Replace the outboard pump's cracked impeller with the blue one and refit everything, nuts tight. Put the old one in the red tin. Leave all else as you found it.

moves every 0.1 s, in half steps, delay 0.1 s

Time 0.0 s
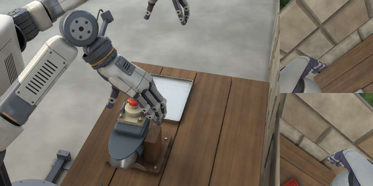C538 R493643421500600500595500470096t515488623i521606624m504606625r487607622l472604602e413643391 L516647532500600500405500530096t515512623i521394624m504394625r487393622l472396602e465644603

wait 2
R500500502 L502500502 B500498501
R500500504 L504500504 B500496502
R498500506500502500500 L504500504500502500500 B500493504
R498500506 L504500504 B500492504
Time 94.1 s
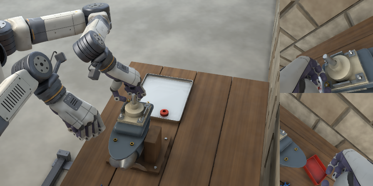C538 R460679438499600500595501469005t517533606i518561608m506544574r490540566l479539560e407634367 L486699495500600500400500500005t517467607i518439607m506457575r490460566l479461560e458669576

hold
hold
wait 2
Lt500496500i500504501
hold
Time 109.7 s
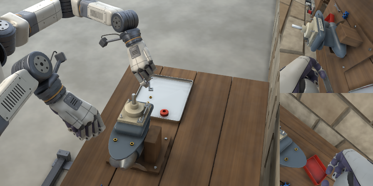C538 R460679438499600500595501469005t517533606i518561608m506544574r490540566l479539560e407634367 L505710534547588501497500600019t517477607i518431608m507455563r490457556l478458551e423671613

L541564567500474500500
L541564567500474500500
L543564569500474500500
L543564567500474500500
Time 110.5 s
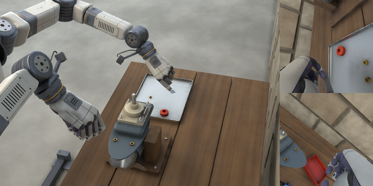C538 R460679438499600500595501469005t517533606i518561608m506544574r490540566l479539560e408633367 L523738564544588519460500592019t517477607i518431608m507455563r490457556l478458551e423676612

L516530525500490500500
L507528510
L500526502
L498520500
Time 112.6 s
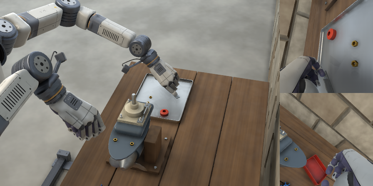C538 R460679438499600500595501469005t517533606i518561608m506544574r490540566l479539560e408633367 L525748569543588522455500589025t516481607i516425608m507457572r490459562l478460556e424679611

L500488500r500500502
L500476500
L500462500r500500501l501500502
L497454490500502502500r500501501
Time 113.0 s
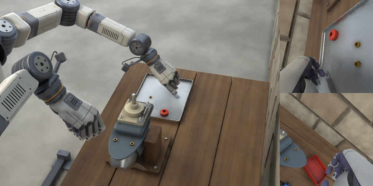C538 R460679438499600500595501469005t517533606i518561608m506544574r490540566l479539560e408633367 L525745569543588522455500589025t516481607i516425608m507456574r490459564l478461558e424678611

L492456471500506506500
L486454451499512508500r500501501
L483446435499518512500
L481440427499520514500
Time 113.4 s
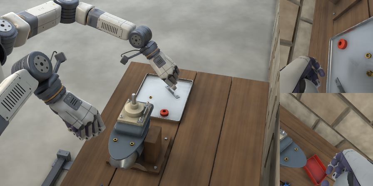C538 R460679438499600500595501469005t517533606i518561608m506544574r490540566l479539560e408633367 L523734562540590519460498592025t516481607i516425608m507456574r490460566l479461560e425675611

L479436425499520514500e531486482
L479436425499520514500
L479436425499520514500
L478436423499520514500
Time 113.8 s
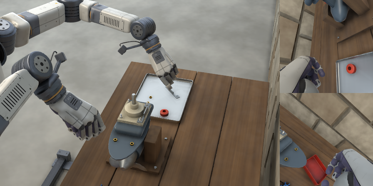C538 R460679438499600500595501469005t517533606i518561608m506544574r490540566l479539560e408633367 L518720545533594513475496597025t516481607i516425608m507456574r490460566l479461560e433673606

L480436423499520514500
L480436423499520514500
L480436423499520514500e547478457
L478436423499520514500
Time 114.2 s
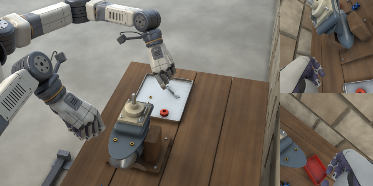C538 R460679438499600500595501469005t517533606i518561608m506544574r490540566l479539560e408633367 L514706528525597507491495599025t516481607i516425608m507456574r490460566l479461560e443670598

L479436425499520514500
L478438421497522514500
L478446419497520514500
L476456414499520514500
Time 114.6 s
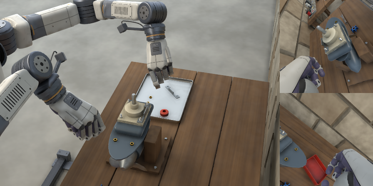C538 R460679438499600500595501469005t517533606i518561608m506544574r490540566l479539560e408634367 L509692511515599503508496600025t516481607i516425608m507456574r490460566l479461560e453666586

L473470408499522514500e539482429
L473484406499520514500
L471494406499520514500
L476508421499516510500
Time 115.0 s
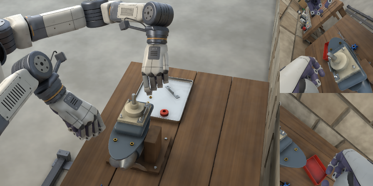C538 R460679438499600500595501469005t517533606i518561608m506544574r490540566l479539560e408633367 L503687490505600501523498597025t516481607i516425608m507456574r490460566l479461560e461663569

L484524449498510506500
L492532474500506504500
L497530492
L498520498
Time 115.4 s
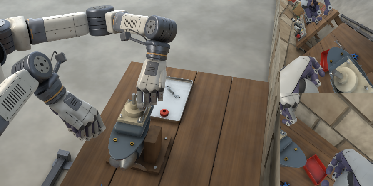C538 R460679438499600500595501469005t517533606i518561608m506544574r490540566l479539560e408633367 L500691480500600501530499595025t516481607i516425608m507456574r490460566l479461560e463666564

hold
hold
hold
Re498508500 L502508500
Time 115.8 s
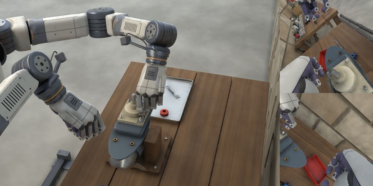C538 R460679438499600500595501469005t517533606i518561608m506544574r490540566l479539560e408633367 L500693480500600501530499595025t516481607i516425608m507456574r490460566l479461560e463667564

L502516500498500500500
L500516500
L500510500
L500508500
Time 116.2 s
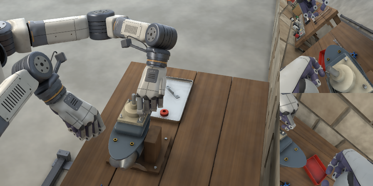C538 R460679438499600500595501469005t517533606i518561608m506544574r490540566l479539560e407634367 L500696480500600500530500595025t516481607i516425608m507456574r490460566l479461560e463669564

hold
hold
hold
Lt501495500i501506500
hold
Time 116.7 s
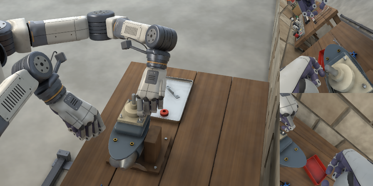C538 R460679438499600500595501469005t517533606i518561608m506544574r490540566l479539560e407634367 L500697480500600500530500595025t516481607i516426608m507456574r490460566l479461560e463669564

hold
Li500506500
Lt499502500i500502499
Lt500498499i501505498m500500498r500500498l500500498
Lt500499499i501503498m500500497r500500497
Lt500496499i501505498m500500497l500500497
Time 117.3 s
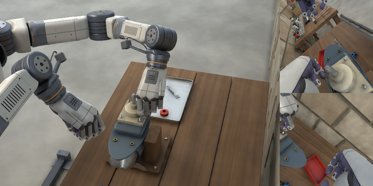C538 R460679438499600500595501469005t517533606i518561608m506544574r490540566l479539560e407634367 L500697480500600500530500595019t517478607i517432608m507456573r490460565l479461559e463669564

Li501507498m500500497r500500497
Lt500495499m500500497l501499498
Lt500495498i501508497m500500497r500499497l501499498
Lt500494498i501509497m500500497l501499498
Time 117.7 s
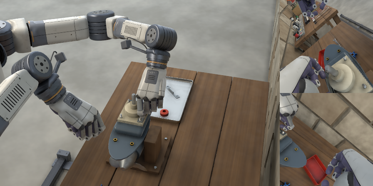C538 R460679438499600500595501469005t517533606i518561608m506544574r490540566l479539560e407634367 L500696480500600500530500595018t517477607i517432608m507456570r490460562l479460556e463669564

Lm500500497r500499498l500500498
L500498500t501493497i502510496m500500497r500499498l500500498
L500494500
L500486500t501492497i502511496m500499498r500499498l500499498
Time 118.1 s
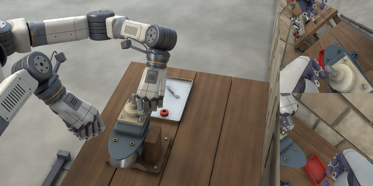C538 R460679438499600500595501469005t517533606i518561608m506544574r490540566l479539560e407634367 L500696480500600500531500595018t517477607i517432608m507456565r490459559l479460553e463669564

L500478500
L500470500
L500462500m500499499r500499498l500499499
L503464514
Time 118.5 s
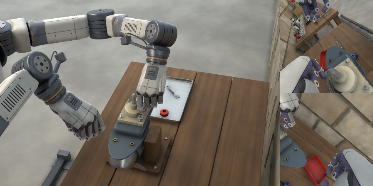C538 R460679438499600500595501469005t517533606i518561608m506544574r490540566l479539560e407634367 L500691480500600500530500595019t517477607i517432609m507455564r490458557l478459552e463666563

L513478539
L523492567
Re500500502 L528496586e485496543
L527504594500496500500e480498554
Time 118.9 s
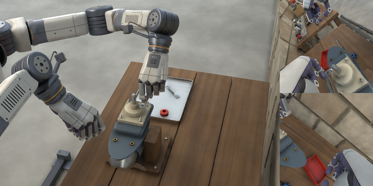C538 R460679438499600500595501469005t517533606i518561608m506544574r490540566l479539560e407634367 L503687490500600500530500595019t517477607i517432609m507455563r490457556l478458551e461665570

L521518595500490500500e474506560
L517538593502482500500
L510554587502476500500
L506562584500474500500
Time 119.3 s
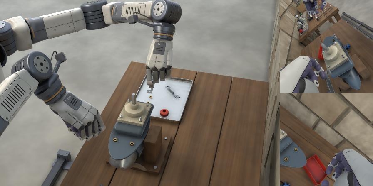C538 R460679438499600500595501469005t517533606i518561608m506544574r490540566l479539560e407634367 L507692511500600500521500598019t517477607i517432609m507455563r490457556l478458551e454669584

L506564582500474500500
L506564582500476500500
L504564582500476500500
L504564582500474500500
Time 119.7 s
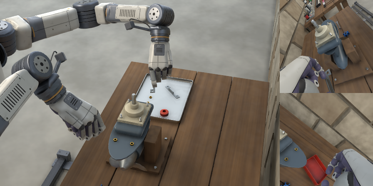C538 R460679438499600500595501469005t517533606i518561608m506544574r490540566l479539560e407634367 L508707529500600500502500600019t517477607i517432609m507455563r490457556l478458551e443675597

L506564582500474500500e453508545
L506564582500474500500e453506541
L506564582500474500500e458506535
L504564582500474500500e460506531
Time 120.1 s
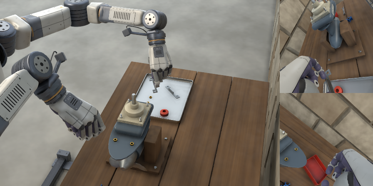C538 R460679438499600500595501469005t517533606i518561608m506544574r490540566l479539560e407634367 L509721547500600500482500598019t517477607i517432609m507455563r490457556l478458551e433676606

L504564584500474500500e464504527
L506562580500476500500
L505558574502476500500
L505550564502480500500
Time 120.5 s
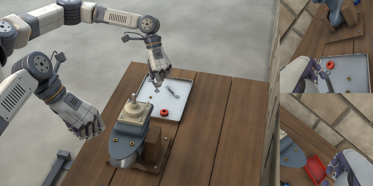C538 R460679438499600500595501469005t517533606i518561608m506544574r490540566l479539560e407634367 L510735565500600500464500593019t517477607i517432609m507455563r490457556l478458551e426678611

L504538550500484500500
L502530530500490498500
L501530512
L500528502t499492496i502511495m500500499
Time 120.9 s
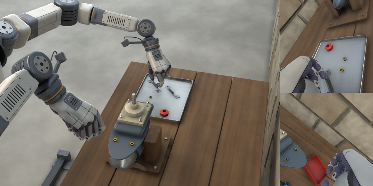C538 R460679438499600500595501469005t517533606i518561608m506544574r490540566l479539560e407634367 L510743574500600500454500589019t517477607i517432609m507455563r490457556l478458551e424679611

L500520500
L500512500
L500506498
L500504498
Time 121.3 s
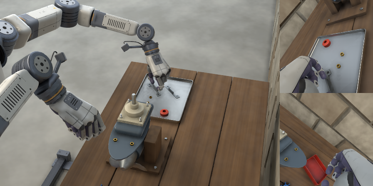C538 R460679438499600500595501469005t517533606i518561608m506544574r490540566l479539560e407634367 L510747574500600500454500589019t517477607i517432609m507455562r490457556l478458551e424680611

hold
hold
hold
Lt500496499i501506498
Lt500501500i500501500
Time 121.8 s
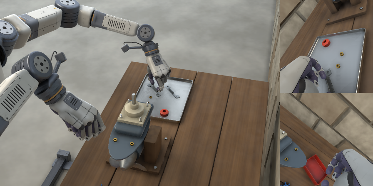C538 R460679438499600500595501469005t517533606i518561608m506544574r490540566l479539560e407634367 L510747574500600500454500589019t517477607i517432609m507455562r490457556l478458551e424680611

Lt500502500i500498500
Lt499505500i499495500
Lt499506500i499491500m500501503r500501502l500501501
Lt500502499i499494499m500502507r500503503l501502505
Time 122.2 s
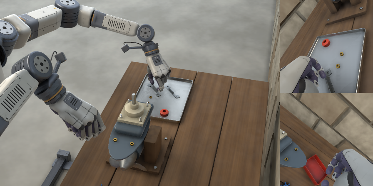C538 R460679438499600500595501469005t517533606i518561608m506544574r490540566l479539560e407634367 L510747574500600500454500589026t516482608i517427609m507455563r490458556l478458551e424680611

Lm500502507r500502506l500501503
Li500500499m500501507r500501504l501502505
Lm500500505r500500503l500501504
Lr500500502
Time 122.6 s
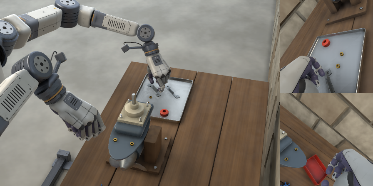C538 R460679438499600500595501469005t517533606i518561608m506544574r490540566l479539560e407634367 L510747574500600500454500589026t517482607i516425608m507457572r490460562l479461557e424680611

L500496500m500500502r500500502l500500502
L500488500r500500502
L500476502r500500502l501500501
L498462500r500500502
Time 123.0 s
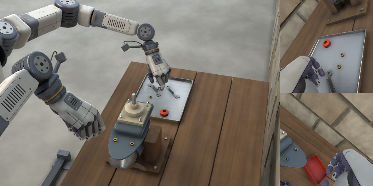C538 R460679438499600500595501469005t517533606i518561608m506544574r490540566l479539560e407634367 L510746574501600500454500589026t517482607i517425608m507457574r490460564l478461559e424680611

L497452490500502502500
L496452472500506500500
L490450451500510500500
L487438435500514500500
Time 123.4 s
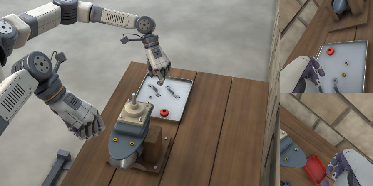C538 R460679438499600500595501469005t517533606i518561608m506544574r490540566l479539560e407634367 L509734568500600500458500591026t516482607i517425608m507457574r490460565l479461559e424677612

L487430427500516500500e516484493
L486426423500518502500
L487426425500518502500
L487426425498516500500
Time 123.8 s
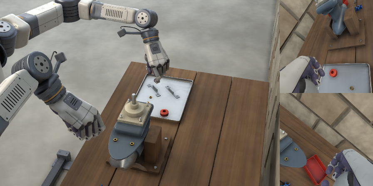C538 R460679438499600500595501469005t517533606i518561608m506544574r490540566l479539560e407634367 L506718552500600500470500595026t516482607i517425608m507457574r490460565l479461559e429674609

L487428427498516500500
L487428425500516500500
L487428425500516500500
L487426425500518502500e542478465
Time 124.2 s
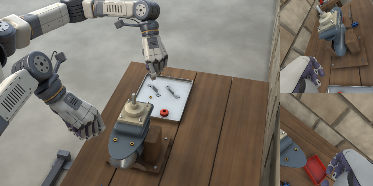C538 R460679438499600500595501469005t517533606i518561608m506544574r490540566l479539560e407634367 L504702535501600500482500598026t516482607i517425608m507457574r490460565l479461559e437672604

L486426423500518502500
L486426423500516500500
L484430421500516500500
L482436419500518500500
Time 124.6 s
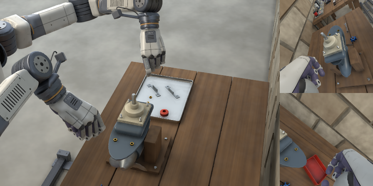C538 R460679438499600500595501469005t517533606i518561608m506544574r490540566l479539560e407634367 L501686518500600500495500600026t516482607i517425608m507457574r490460565l479461559e447667594

L480446413498518500500
L473458406498516500500e540476439
L471470404500516500500e536476439
L469476408500516500500
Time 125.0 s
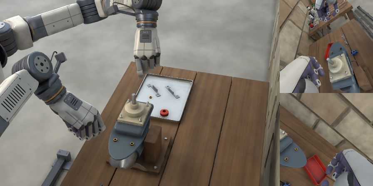C538 R460679438499600500595501469005t517533606i518561608m506544574r490540566l479539560e407634367 L495676498500600500508500600026t516482607i517425608m507457574r490460565l479461559e456662581

L472480418500514500500
L477488435500510500500
L487492457498508500500
L495496482
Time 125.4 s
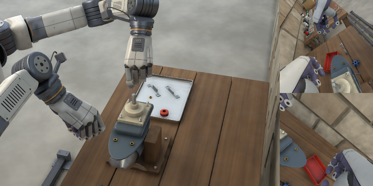C538 R460679438499600500595501469005t517533606i518561608m506544574r490540566l479539560e407634367 L491673484500600500517500599026t516482607i517425608m507457574r490460565l479461559e461660570

hold
hold
hold
hold
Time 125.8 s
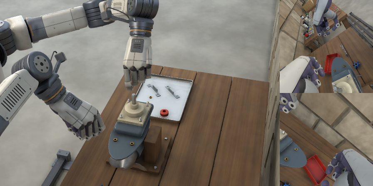C538 R460679438499600500595501469005t517533606i518561608m506544574r490540566l479539560e407634367 L491673483500600500517500599026t516482607i517425608m507457574r490460565l479461559e461660570

Lt500501504i500497506m499500505
L500500500t501509512i501487514m499498521
Lt501519517i502476516m498476542
Lt497527512i504475510m500445545
Lt500521505i505487503m501446529
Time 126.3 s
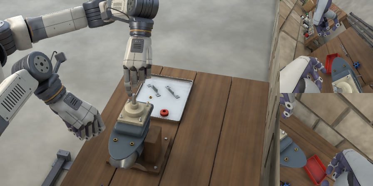C538 R460679438499600500595501469005t517533606i518561608m506544574r490540566l479539560e407634367 L491673483500600500517500599054t517495622i517405624m505447607r490460565l479461559e461660570

Lt499512499i505496500m502460509
Lt500505499i504498500m501482500
hold
Lt499501500
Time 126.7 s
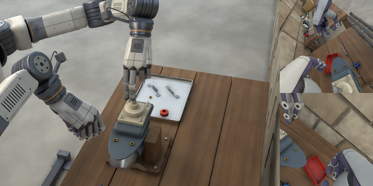C538 R460679438499600500595501469005t517533606i518561608m506544574r490540566l479539560e407634367 L491673483500600500517500599096t515513623i524394624m506395625r490460565l479461559e461660570

Rt500499501i500501502m500500501
Rt501494507i499509511m500501508
Rt500478517i499523517m499509530
Rt500465517i502536514m498537547
Rt498466509i505533505m499553541
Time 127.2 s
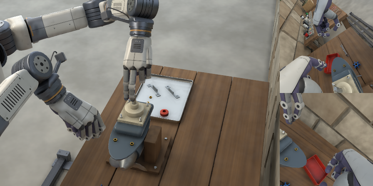C538 R460679438499600500595501469018t518525615i517572619m506544585r490540566l479539560e407634367 L491673483500600500517500599096t515512623i524394624m506394625r490460565l479461559e461660570

Rt497475500i506520499m500551521
Rm502531504
Ri503503500m502514500
Ri501501500m501505499
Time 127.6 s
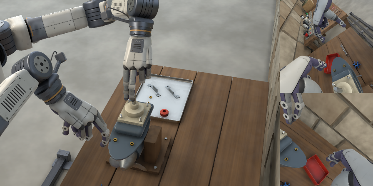C538 R460679438499600500595501469096t515489623i523605624m505603626r490540566l479539560e407634367 L491673483500600500517500599096t515512623i524394624m506394625r490460565l479461559e461660570

Rt500506501i501496501m500497499 L500502500t500496501i500503501m500503500
Rt500517501i500488501m500489499 L500518500t500487501i500512501m500512500
Rt500516501i500487501m500488500 L500540500t500487501
Rt500512500i500488500m500487500 L500556500t500488501i500511500m500512500e495522514
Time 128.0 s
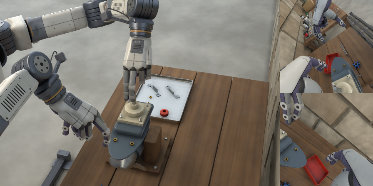C538 R460679438499600500595501469084t515499624i524597626m506598625r490540566l479539560e407634367 L491676483500600500517500599089t515506624i524403626m506401625r490460565l479461559e461662570

Ri500496500m500494500 L500562500i500503500m500505500
Ri500496500m500495500 L500562500i500504500m500504500
Ri500497500 L500554500t500501498i500499500m500501500
L500542500t500503500i500504500m500504500
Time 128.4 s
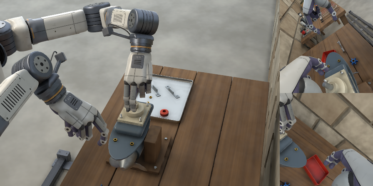C538 R460679438499600500595501469068t515506624i524589626m506589625r490540566l479539560e407634367 L491689483500600500517500599072t515496625i524410626m506409625r490460565l479461559e460668573

Ri500499500 L500528500t500501500i500501500m500501500
L500516500t500497500m500502500
L500510500t500489500i500503500m500504500r500500498l500500498
Lt500484499i499506500m500507499r500500497
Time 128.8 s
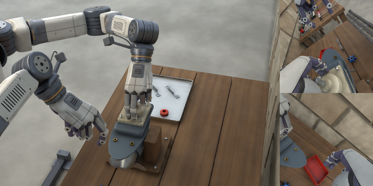C538 R460679438499600500595501469066t515506624i524587626m506588625r490540566l479539560e407634367 L491694483500600500517500599070t515496625i524411626m506412625r490460565l479461559e459671574

Lt500502500i500499500m500498500r500500501l500500501
hold
Lt500510500
Lt500504499
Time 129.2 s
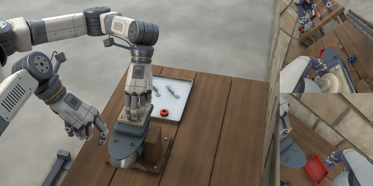C538 R460679438499600500595501469066t515506624i524587626m506588625r490540566l479539560e407634367 L491695483500600500517500599068t515494625i524411626m506411625r490460566l479461560e459671574

hold
Lt500498500i500502500m500504500
Lt500495500i500504500m500505500
Lt500494500m500505500
